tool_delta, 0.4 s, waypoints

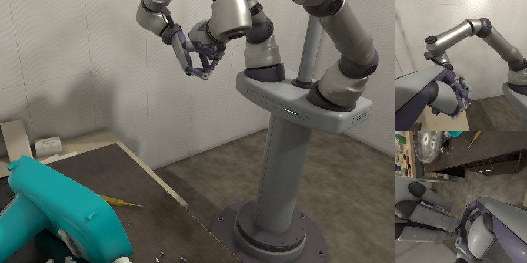R 83 340 1000, 99 4 -12, -10 85 -51, 0, tips 17 42 113, 24 57 114, 5 32 79, -11 28 71. L 64 310 982, 26 81 53, 69 23 -68, 2, tips 17 -41 137, 23 -61 138, 5 -58 138, -11 -29 73. Camera 1340, 3 49 87, 100 -5 0

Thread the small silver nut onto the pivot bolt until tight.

R500500500500500500500t501503497i500498499m500500500r500500500 L500500500500500462514t500506500i501492500m500489499r500500505
